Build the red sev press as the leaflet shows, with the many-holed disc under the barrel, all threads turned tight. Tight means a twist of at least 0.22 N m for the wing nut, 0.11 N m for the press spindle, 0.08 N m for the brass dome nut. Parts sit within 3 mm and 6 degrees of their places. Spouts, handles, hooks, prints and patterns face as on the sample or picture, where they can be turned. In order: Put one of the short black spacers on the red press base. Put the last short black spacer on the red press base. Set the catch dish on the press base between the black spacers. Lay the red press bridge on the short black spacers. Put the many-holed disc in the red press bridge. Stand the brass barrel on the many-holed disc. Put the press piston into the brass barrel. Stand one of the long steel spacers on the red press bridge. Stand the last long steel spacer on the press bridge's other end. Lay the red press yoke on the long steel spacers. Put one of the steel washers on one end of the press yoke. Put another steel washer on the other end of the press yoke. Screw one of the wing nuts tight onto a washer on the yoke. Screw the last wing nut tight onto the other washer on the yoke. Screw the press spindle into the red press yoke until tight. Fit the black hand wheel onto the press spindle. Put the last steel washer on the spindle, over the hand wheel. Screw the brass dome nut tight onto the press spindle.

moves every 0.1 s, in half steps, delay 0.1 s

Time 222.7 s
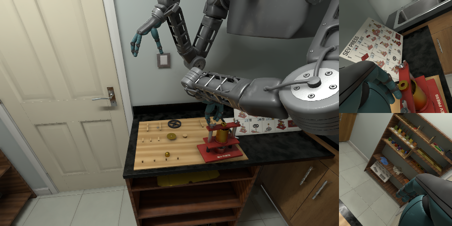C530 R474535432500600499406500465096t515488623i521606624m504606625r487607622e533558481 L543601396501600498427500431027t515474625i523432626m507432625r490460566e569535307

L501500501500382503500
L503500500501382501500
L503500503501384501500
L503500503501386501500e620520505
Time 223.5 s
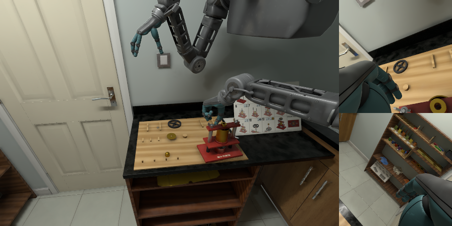C530 R474535432500600499406500465096t515488623i521606624m504606625r487607622e533558481 L544601396502600500571499429027t515474625i523432626m507432625r490460566e615543308

L500500503497382503500
L501500501497380503500
L499500501496378501500
L500500500496378501500e547526672
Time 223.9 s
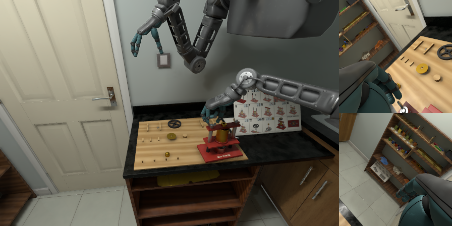C530 R474535432500600499406500465096t515488623i521606624m504606625r487607622e533558481 L544601397501600501600499502027t515474625i523432626m507432625r490460566e635551336

L500498503497380500500e515520664
L499498501496380501500e490514654
L498498504497380500500
L500498506497380500500e458496645
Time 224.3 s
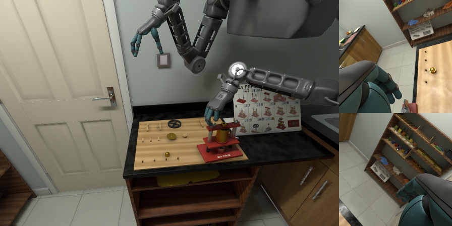C530 R474535432500600500406500465096t515488623i521606624m504606625r487607622e532558481 L544601397499600501565500576027t515474625i523432626m507432625r490460566e636554368

L500504506497396500500e442502597
L498514504497420500500t500496500i500503500m500503500e438512548
L497524503500452500500t500494500i500506500m500505500e451516512
L500526503500478500500t500494500m500505500e471512494
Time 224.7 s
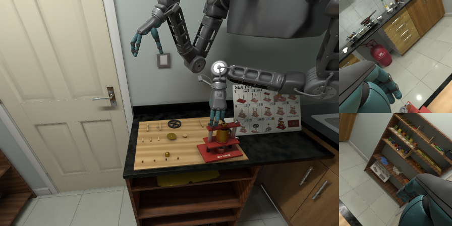C530 R474535432500600500406500465096t515488623i521606624m504606625r487607622e533558481 L543603398499600500505500600023t515472625i523433626m507433625r490460566e626555380

L499518501500500500500t500494500i500506500m500505500e485510481
L499510501500512500500t500495500i500506500m500505500e492508473
L500504500500542500500t500500499i500506500m500505500e512506454
L500500497500578500500t500497499i500502500m500501500
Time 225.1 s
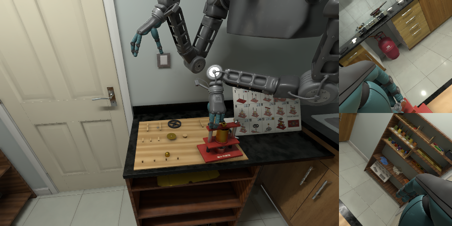C530 R474535432500600499406500465096t515488623i521606624m504606625r487607622e533558481 L543607398499600500506500600012t515467625i524441626m507440626r490460566e624557375

L501500499501606499500t501488496i499504498m499504498r500500499
L500500500501618499500t502479493i498508496m499506496r500500497e519500354
L499500499500624500500t502475490i498511495m499509495
L499498499500626500500t502477491r500500497e488476334
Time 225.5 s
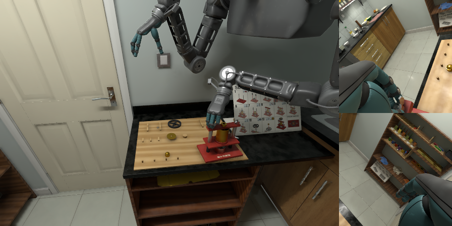C530 R474535432500600499406500465096t515488623i521606624m504606625r487607622e532558481 L544607398500600500572500570008t515465624i523441625m506442624r490460564e629557348

L497498500501626501500m500507497r500500497
L497498500503626500500i498512496r500500497
L497498500503626500500r500500497e430446353
L497498503501626499500t501478492r500499497
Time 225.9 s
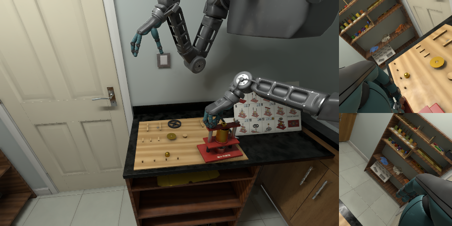C530 R474535432500600499406500465096t515488623i521606624m504606625r487607622e533558481 L545608397501600500599499490007t515464624i524441625m506442624r490460560e620548317

L497498503501622499500
L497498503503614500500e386438415
L499498501504606499500r500499498
L499498501503604497500
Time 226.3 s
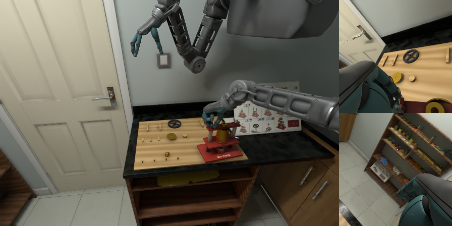C530 R474535432500600499406500465096t515488623i521606624m504606625r487607622e533558481 L544608396500600499560499420007t514464624i524442625m506442624r490459558e598536299

L498498504501604499500
L498498504501606499500r499499499
L499498501501606499500
L499498501501610499500
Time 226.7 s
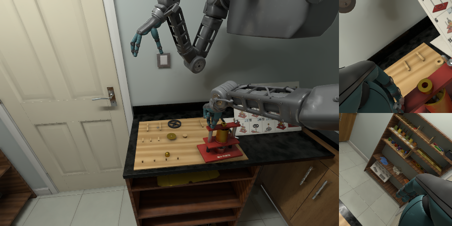C530 R474535432500600500406500465096t515488623i521606624m504606625r487607622e533558481 L544608395500600499493499400007t514464624i524442626m506442624r490457556e572526297

L500498503501618499500
L500498503499624499500t502481493
L500498503499626499500t502486495i498509497m500505498
L501498501500626500500t502483494i498510496m500506497
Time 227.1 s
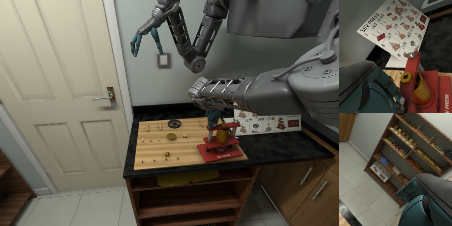C530 R474535432500600500406500465096t515488623i521606624m504606625r487607622e533558481 L543608395499600498423498437007t514464624i524441626m506442624r489457556e551524311

L501498501501626499500t503481493i498511496m500507497
L501500501499626499500t503478491i498512495m499508496e425484597
L500498500499626499500
L500498500500626500500
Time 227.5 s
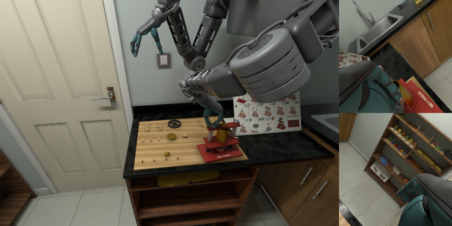C530 R474535432500600500406500465096t515488623i521606624m504606625r487607622e532558481 L543608396499600499402500519007t515464624i524442625m506442624r489457556e537522330

L501498499500626500500t502482493i498511496m500506498
L500498497499626501500t502484494i498510496m500504498e483502559
L497498497499624501500t501485495i498509497e508528530
L497498497499614501500t502482494i498510496m500505498e519536510
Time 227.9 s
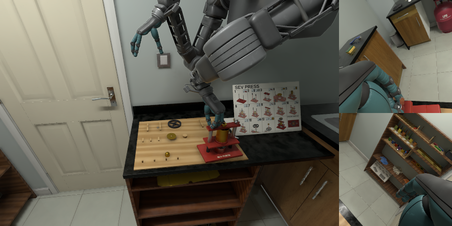C530 R474535432500600500406500465096t515488623i521606624m504606625r487607622e532558481 L543608396499600499453500588008t514465624i524442625m506442624r489457556e533522342

L497498497499600501500t503480493i498511496m500506498e511518501
L497496500501588501500t503477491i498512495m500507497e475466523
L497498500501572501500e445418552
L497498500500552500500e441404569
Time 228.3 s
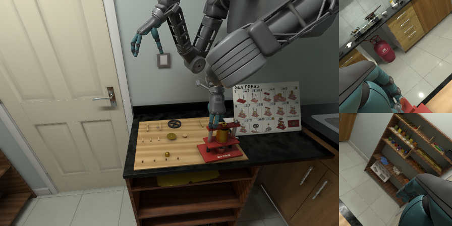C530 R474535432500600499406500465096t515488623i521606624m504606625r487607622e532558481 L543608396499600500521501598007t514465624i524442625m506443624r489457556e529517347

L497498500500528500500e465432553
L496498498500510500500
hold
hold
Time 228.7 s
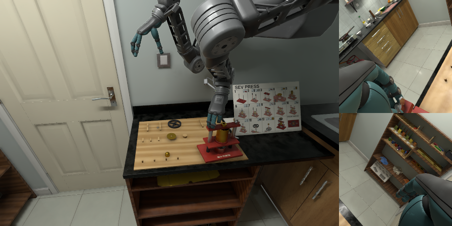C530 R474535432500600500406500465096t515488623i521606624m504606625r487607622e533558481 L543608395499600499539501592007t514465624i524443625m506442624r489457556e525509354

L496498498500498500500t504479492i497511496
L496496498t502490497i498505498m500503499
L496492498500494500500t500501500i501500500m500499500
L497480500501474501500t500502500i501498500m500498500e513526464
L499470501501446501500t500503500i501495500m500496500e536564430
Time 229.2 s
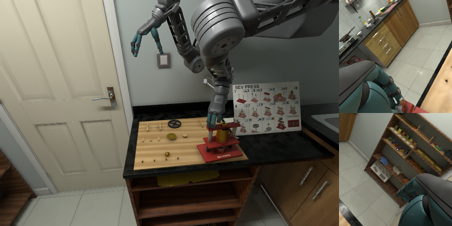C530 R474535432500600500406500465096t515488623i521606624m504606625r487607622e533558481 L542606396499600499533502594010t514467625i525442625m506441625r489457556e525510352

L500472497500414500500t501508500i500490500m500491500r500501503e551580425
L500480497500390500500t501507500i499492500r500501505e543558443
L500488500501376501500r501501505e536542454
L500496500500374500500r501501506
